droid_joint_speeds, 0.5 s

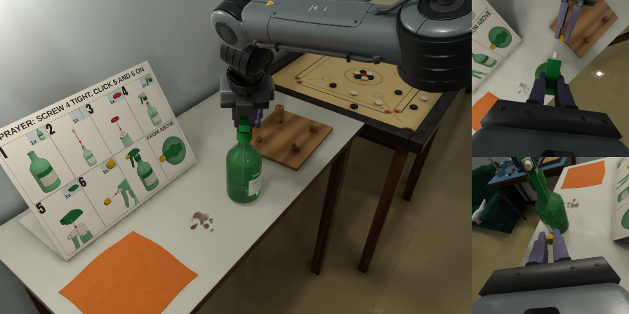R joints 61 42 -123 91 15 11 -111, 431 -66 143, 26 83 -50, 90 -39 -18, 16. L joints 64 27 -80 84 -71 -5 -143, 479 49 231, -9 -37 -93, -97 23 0, 23. Torso joints 599. Base. Camera 643 749 705, -16 -76 -63, -98 20 0

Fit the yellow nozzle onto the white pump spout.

[-0.55, -0.18, 0.43, -0.65, 0.83, 1.02, 0.02, 1.00, 0.00, 0.00, 0.00, 0.00, 0.00, 0.00, 0.00, 1.00, 0.000, 0.000, 0.000, 0.000]
